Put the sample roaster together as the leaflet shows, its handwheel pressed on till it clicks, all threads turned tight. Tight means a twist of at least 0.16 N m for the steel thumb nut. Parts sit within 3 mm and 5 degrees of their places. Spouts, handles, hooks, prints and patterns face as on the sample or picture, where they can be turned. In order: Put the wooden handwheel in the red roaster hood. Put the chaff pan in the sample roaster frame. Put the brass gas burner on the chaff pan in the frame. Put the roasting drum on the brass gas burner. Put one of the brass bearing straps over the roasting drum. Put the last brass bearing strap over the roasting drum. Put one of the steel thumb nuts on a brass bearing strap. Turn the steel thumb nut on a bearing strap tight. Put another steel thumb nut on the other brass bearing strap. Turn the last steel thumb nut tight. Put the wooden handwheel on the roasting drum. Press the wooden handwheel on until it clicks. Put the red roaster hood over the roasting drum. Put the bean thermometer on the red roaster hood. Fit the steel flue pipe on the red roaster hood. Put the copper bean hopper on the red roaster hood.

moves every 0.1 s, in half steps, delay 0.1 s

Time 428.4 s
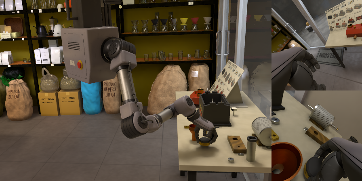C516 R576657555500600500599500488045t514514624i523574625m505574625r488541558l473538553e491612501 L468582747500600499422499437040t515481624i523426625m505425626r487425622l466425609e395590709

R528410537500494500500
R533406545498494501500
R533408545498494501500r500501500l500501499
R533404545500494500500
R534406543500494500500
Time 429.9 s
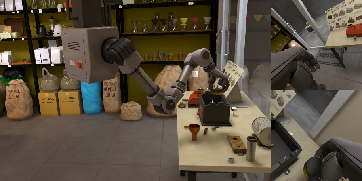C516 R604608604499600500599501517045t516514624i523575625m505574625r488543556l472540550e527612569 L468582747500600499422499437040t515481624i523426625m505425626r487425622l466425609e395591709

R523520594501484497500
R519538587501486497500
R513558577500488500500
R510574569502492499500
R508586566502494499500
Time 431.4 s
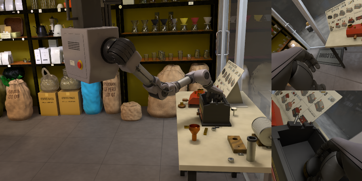C516 R612644650499600500592500539045t516514624i523574625m505574625r488543556l472540550e522603596 L468582747500600499422499437040t515481624i523426625m505425626r487425622l466425609e395590709

hold
R502500499
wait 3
R502502499
R502506499499500498500
R500508500498500497500
R498510501
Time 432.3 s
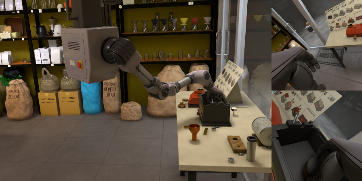C516 R613645650500600500592500539045t516514624i523574625m505574625r488543556l472540550e522603596 L468582747500600499422499437040t515481624i523426625m505425626r487425622l466425609e395590709

R498512501497500499500
R500512500
R500510500
R500510500
R500510500
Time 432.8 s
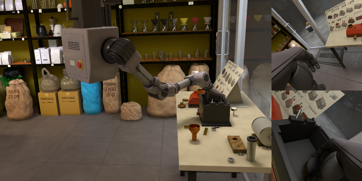C516 R612648650501600498592500539045t516514624i523574625m505574625r488543556l472540550e522603596 L468582747500600499422499437040t515481624i523426625m505425626r487425622l466425609e395590709

R502510499
R502512499
R502512499
R502508499t501530494m500486496
hold
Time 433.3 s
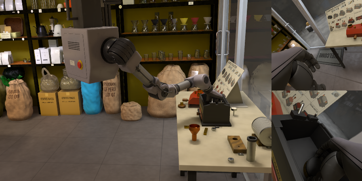C516 R612651650501600498592500539045t516514624i523574625m505574625r488543556l472540550e522603596 L468582747500600499422499437040t515481624i523426625m505425626r487425622l466425609e395590709

hold
Rt501516498i499492499m500493498
Rt501500500i500501500m500499500
Rt501500500m500501500
R499500498t501500500i500501500
Rt500501500i500501500m500501500
Rt500499500i500501500m500501500
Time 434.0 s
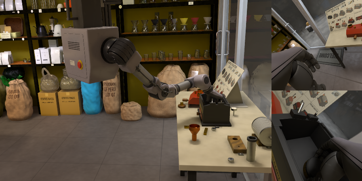C516 R613651650501600498592500539049t516511625i523576625m505575626r488543556l472540550e522603596 L468582747500600499422499437040t515481624i523426625m505425626r487425622l466425609e395590709

Rt500496500i500505500m500505500
Rt499493500i501508500m500510500r500498504l500499504
Rt499493500i501511500m500512500r500497506l501498506
Rt499497500m500508500r500497507l501498507
Rm500505500r500499506
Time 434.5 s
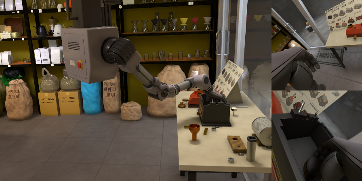C516 R612652650501600498592500539066t515504625i524586625m505585626r489540561l473538555e522603596 L468582747500600499422499437040t515481624i523426625m505425626r487425622l466425609e395590709

Ri500501500m500504499l500500503
hold
Rm500504499r500500501l500500501
R506496501
R506494501m500504500
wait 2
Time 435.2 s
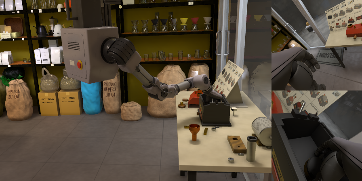C516 R612652650501600498592500539068t515505625i524588625m505587625r489540566l473538559e522603596 L467582747500600499422499437040t515481624i523426625m505425626r487425622l466425609e395590709

hold
Rm500504499
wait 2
E492501
E469502
E437505
Rm500504500 E404508
E381510
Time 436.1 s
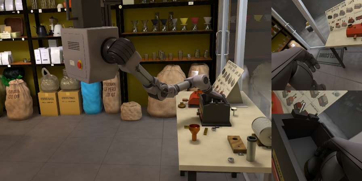C516 R612652650501600498592500539069t515505625i524588625m505588625r489540566l473538559e522603596 L467582747500600499422499437040t515481624i523426625m505425626r487425622l466425609e395590709

E372510
E378509
E401507
E436505
hold
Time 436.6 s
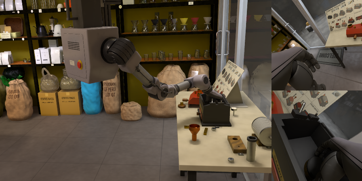C516 R612652650501600498592500539069t515505625i524588625m505589625r489540566l473538559e522603596 L467582747500600499422499437040t515481624i523426625m505425626r487425622l466425609e395590709

hold
hold
hold
hold
hold
R504476501
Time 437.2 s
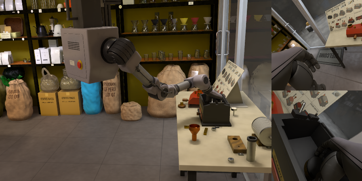C516 R612652650501600498592500539069t515505625i524588625m505589625r489540566l473538559e522603596 L467582747500600499422499437040t515481624i523426625m505425626r487425622l466425609e395590709

R504458499
R506444499
R507434493500502500500m500502499
R511426483500506500500m500499500
R514426474500508500500
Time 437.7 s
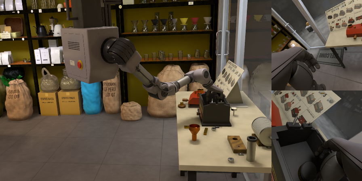C516 R613640649501600499592499538070t515505625i524588625m505590625r489540566l473538559e522603597 L468582747500600499422499437040t515481624i523426625m505425626r487425622l466425609e395590709

R514442476500508500500m500498500
R509460481500506500500
R504480490500504502500m500499500
hold
hold
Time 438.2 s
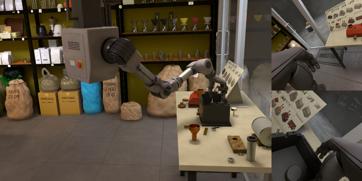C516 R615627644501600499594499533069t515505625i524588625m505589625r489540566l473538559e525601596 L468582747500600499422499437040t515481624i523426625m505425626r487425622l466425609e395590709

hold
Rt500499500i500502500
Rt500489500i501514497m500508499r500500506l500500502
Rt500474495i503529490m500518496r500509527l501499515
Rt500466487i504537482m500535486r497547547l496522541
Rt500470484m500533484r493585531l487565538
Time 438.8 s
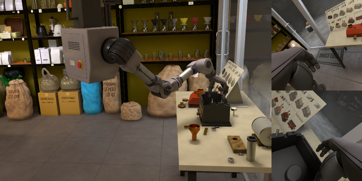C516 R615627644501600499595500533096t515487623i526609620m505601623r489542584l473536569e525601596 L468582747500600499422499437040t515481624i523426625m505425626r487425622l466425609e395590709

Ri502517488r493577511l482586505
Rt500492492i501507494m500512491r496545492l486566481
Rr498516492
Rr499509494l498507491
hold
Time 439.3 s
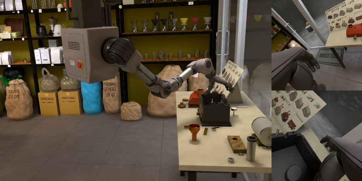C516 R615627644501600499595500533096t515463607i529632604m505632605r482628605l455624584e525601596 L468582747500600499422499437040t515481624i523426625m505425626r487425622l466425609e395590709

R506492491t500504503i500496504m500497504r500497504l501496505
R515480472500502500500t500507506i499493507m500494507r501491508l502493508
R526474447500506500500t500509509i499490509m500491509r501488510l502491509
R538478425500510500500t500511508i499489509m500489509r501489509l501495505
R544486412500514500500t500506504i499494505r501495504l501496503
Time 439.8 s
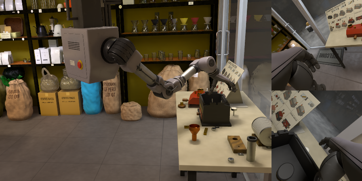C516 R619623636501600499595499530096t515471615i528624612m505626613r482622612l458613595e528601593 L468582747500600499422499437040t515481624i523426625m505425626r487425622l466425609e395590709

R547492406500516500500t500504501i499494504m500494504r500496503
R550498403500518500500t500501500i499496503m500496503
R550500401500518500500
R550500399500518500500
R550500401500518500500i500498500m500499500
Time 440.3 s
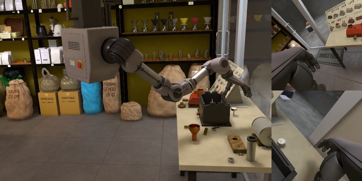C516 R633622610500600499599500514096t515477618i527616618m505617619r483617616l459608599e538601577 L468582747500600499422499437040t515481624i523426625m505425626r487425622l466425609e394590709

R550500401500520500500t500501500i500499500l500502498
R550498401502520500500
R548500402502518500500
R548504402500518498500l500502498
R547516408498516498500
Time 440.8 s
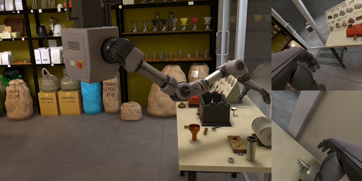C516 R646622582500600500600500497096t515478618i527615618m505616619r483617616l459607600e546596562 L468582747500600499422499437040t515481624i523426625m505425626r487425622l466425609e394590709

R541534421500512500500
R532542438500508500500l500502499
R521540459
R512530478500502498500l499502498
Rl499503497
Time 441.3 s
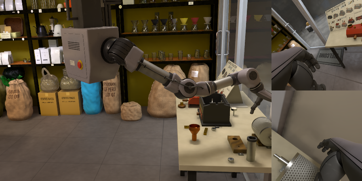C516 R655631565500600500599500488096t515478618i527615618m505616619r483617616l459608599e551591555 L468582747500600499422499437040t515481624i523426625m505425626r487425622l466425609e395590709

R500502498
hold
hold
R500522502
R500544502
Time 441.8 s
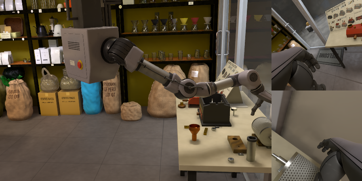C516 R655632564501600500599499488096t515478618i527615618m505616619r483617616l458611596e550591554 L468582747500600499422499437040t515481624i523426625m505425626r487425622l466425609e395590709

R498556502
R500558500
R500558500
R500554500
R500544500
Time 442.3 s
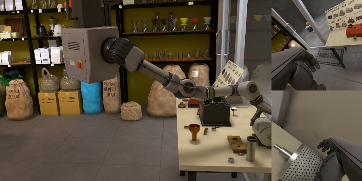C516 R655647565500600500599500488096t515478618i527615618m505616619r483617616l458611596e550591557 L468582747500600499422499437040t515481624i523426625m505425626r487425622l466425609e395590709

R502530500
R502516500
hold
hold
hold
hold
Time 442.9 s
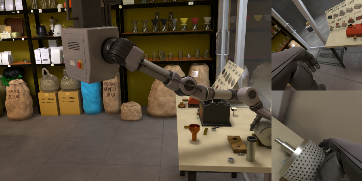C516 R655653565500600500599500488096t515478618i527615618m505616619r483617616l458611596e551589560 L468582747500600499422499437040t515481624i523426625m505425626r487425622l466425609e395590709

Rt500502501m500499501r500497501l500499502
Rt500505503i500497503m500496503r501494503l501496504
hold
Rt500503501i499495503m500495503r500496503l501495503
Rt500499499i499493504m500495503r500496502l501495504
Ri499493504m500495503r500496502l501494504
Rt500501501i499494503m500495502r500495502
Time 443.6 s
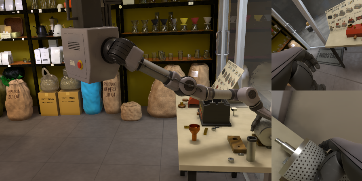C516 R655653565500600500599500488096t515482620i526610622m505610623r484610620l460605601e551589560 L468582747500600499422499437040t515481624i523426625m505425626r487425622l466425609e395590709

Rt500504502i499494502m500494501
Rt500505503i500499500m500495500r500497501l501497501
Rt500505502m500495500r500495500l501497502
Rt500504502m500495500r500495500l500499500
Rt500505502m500494500r500495500l500502499
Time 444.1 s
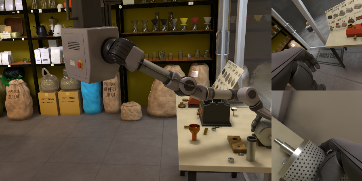C516 R655653565500600500599500488096t515486622i526604625m505602625r484603622l461599605e551589560 L468582747500600499422499437040t515481624i523426625m505425626r487425622l466425609e395590709

Rt499500500i500502499m500499500l500501500
Rt500519504i500493502m500495501l500498501
Rt501539504i499483504m500490501r500495501
Rt502554502i498476504m500485501r500493501
Rt503551501i499478503m500484500l499503498
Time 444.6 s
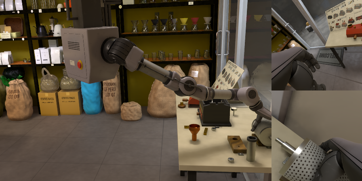C516 R655652565500600500599500488096t515486622i526603625m505602625r484602621l461598605e551589560 L468582747500600499422499437040t515481624i523426625m505425626r487425622l466425609e395590709

Rt502545499i499477503m500483500r501491501l499502499
Ri499478503r501490501l499501499
Ri499478503m500483500l499502499
Ri499478503
R500498500
R500484500
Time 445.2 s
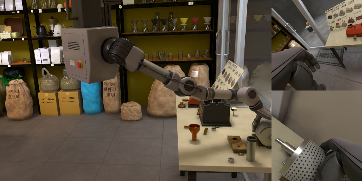C516 R655653565500600500599500488095t515492624i526602625m505601625r484601621l460602603e551589560 L468582747500600499422499437040t515481624i523426625m505425626r487425622l466425609e395590709

R502466500498502500500
R501440506
R496420515
R485410532
R478406549
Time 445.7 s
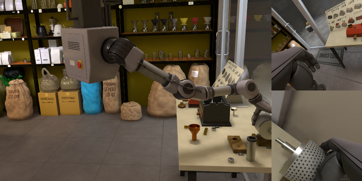C516 R654642566500600500599499487095t515492624i526602625m505601625r484601621l460603603e549593557 L468582747500600499422499437040t515481624i523426625m505425626r487425622l466425609e395590709

R475404559
R475404559
R472410560
R472420562
R466438574
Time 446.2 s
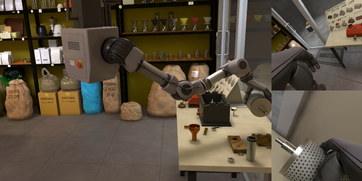C516 R647618581501600500599499487095t515492624i526602625m505601625r484601621l460603603e548594562 L468582747500600499422499437040t515481624i523426625m505425626r487425622l466425609e395590709

R463456583t503545500i499479503r500490502
R455476592
R453490596
R452498598
R452498602i499478503r500491501
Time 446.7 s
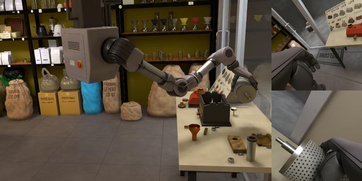C516 R636608603501600500599499487095t516492624i526602625m505601625r484601622l460603603e543594578 L468582747500600499422499437040t515481624i523426625m505425626r487425622l466425609e395591709

R454496600
R452496600
R453498596
R452500600
R455500594502498500500
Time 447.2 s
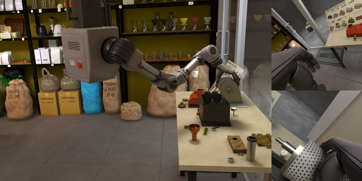C516 R622608631500600499599500487095t516492624i526602625m505601625r484601622l460603603e533593597 L468582747500600499422499437040t515481624i523426625m505425626r487425622l466425609e395591709

R460508587
R470532562
R482554538
R492558513
R499546504
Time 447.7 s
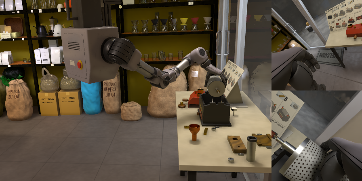C516 R613615650500600500599500488095t516492624i526602625m505601625r484601622l460603603e525591607 L468582747500600499422499437040t515481624i523426625m505425626r487425622l466425609e395590709

R502524500t501544500i499479503r500491501
R502504500500500500500i499479503r500491501
Ri499479503r500491501
Ri499479503r500491501
Ri499479503r500491501
Ri499479503r500491501
Ri499479503r500491501
R502494500i499479503r500491501
Ri499479503
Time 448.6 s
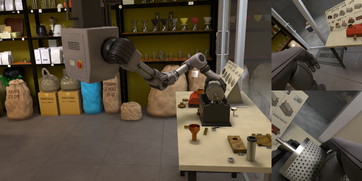C516 R612622651500600500599500488095t516492624i526602625m505601625r484601622l460603603e524592607 L468582747500600499422499437040t515481624i523426625m505425626r487425622l466425609e395590709

Ri499479503
Ri499479503
Rt501544500i499479503
R500506500498500500500i499479503r500490502
R498520498494498501500i499479503r500490502
R499528496494498501500i499479503r500491502
R500524498496498499500i499479503r500491501
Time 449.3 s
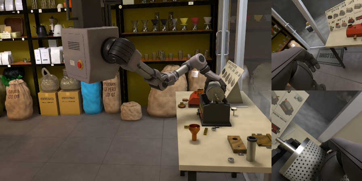C516 R612624651500600498599500489095t515492624i526602625m505601625r484601622l460603603e524593607 L468582747500600499422499437040t515481624i523426625m505425626r487425622l466425609e395590709

R500514500498500500500i499479503r500492501
R500504500i499479503r500492501
Ri499479503r500491501
R502496500i499479503r500491501
Rt501543500i499479503r500491501
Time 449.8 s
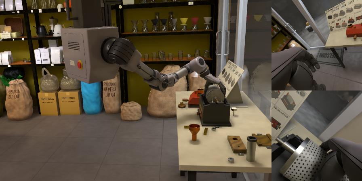C516 R612628650500600496599500489095t515492624i526602625m505601625r484601622l460603603e523593606 L468582747500600499422499437040t515481624i523426625m505425626r487425622l466425609e395590709

Ri500479503r500491501
Ri500479503r500491501
R502500500i500479503r500491501
R500504500i500479503r500491501
R500506502498500500500i500479503r500491501
R501502508i500479503r500491501
R503500509502500498500i500479503r500491501
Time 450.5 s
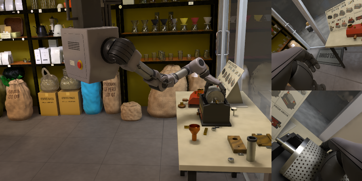C516 R612630650500600495599500489095t515492624i526602625m505601625r484601622l460603603e523593606 L468582747500600499422499437040t515481624i523426625m505425626r487425622l466425609e395590709

R504504503504500499500i500479503r500491502
R500508500504500501500i500479503r500490502
R500508500504500501500i500479503m500482500r500490502
R502508498i500479503r500491501
R502506498502500498500i500479503r500492501
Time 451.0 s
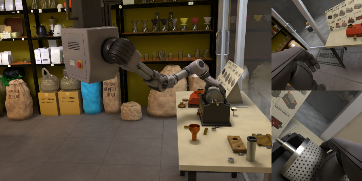C516 R612632651500600499599500489095t515492624i526602625m505601625r484601622l460603603e523594606 L468582747500600499422499437040t515481624i523426625m505425626r487425622l466425609e395590709

R500502500i500479503r500492501
R500500500i500479503r500491501
Ri500479503r500491501
Ri500479503r500491501
R500502500t501530503i500485503m500488501r500494501
Rt500509502i500496501m500496500r500498500
Rt500499500i500501500m500501500r500501500
Rl500501499
R500500500m500501500r500501500l500502499
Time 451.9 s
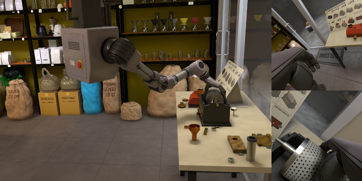C516 R612633651501600500599499489096t515489623i526603625m505602625r484602622l460603603e522595605 L468582747500600499422499437040t515481624i523426625m505425626r487425622l466425609e395590709

Rt500501500i500500501m500501500r500501500
Rt500499500i500502500m500503500r500503500l499504498
Rt500495498i501505498m500507498r499507498l499505496
Rt500491496i501507496m500510496r499510496l498509493
Rt500489494i501510493m500511494r499510495
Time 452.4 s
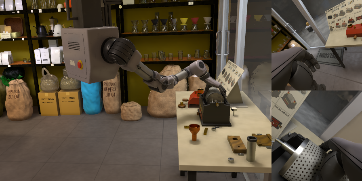C516 R612633651501600500599499489096t515485622i526608623m505608624r484607621l459607600e522595605 L468582747500600499422499437040t515481624i523426625m505425626r487425622l466425609e395590709

Rt500493496i501507496r499508495
Ri500503498m500503498r500504497l499504496
Rr500501499
Rl500502499
R500498500
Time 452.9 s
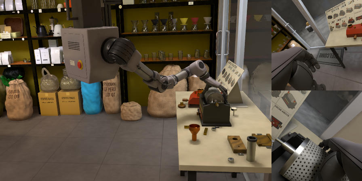C516 R612633651501600500599499489096t515477617i527615619m505616619r483616616l458614595e522595605 L468582747500600499422499437040t515481624i523426625m505425626r487425622l466425609e395590709

Rl500500499
R500498500l500498501
R500498500l501498502
Rl501498503
hold
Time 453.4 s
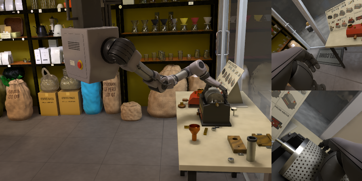C516 R612633651501600500599499489096t515477617i527615619m505616620r483616616l458613595e522595605 L468582747500600499422499437040t515481624i523426625m505425626r487425622l466425609e395590709

hold
hold
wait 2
R498502500
hold
hold
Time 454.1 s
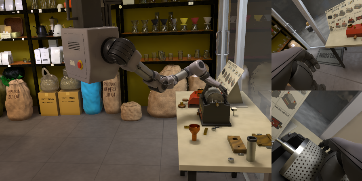C516 R612633651501600500599499489096t515477617i527615619m505616620r483616616l458610598e522595605 L468582747500600499422499437040t515481624i523426625m505425626r487425622l466425609e395590709

hold
R500478500
R500456498
R501444492500498500500
R500442486
R499446480500496500500
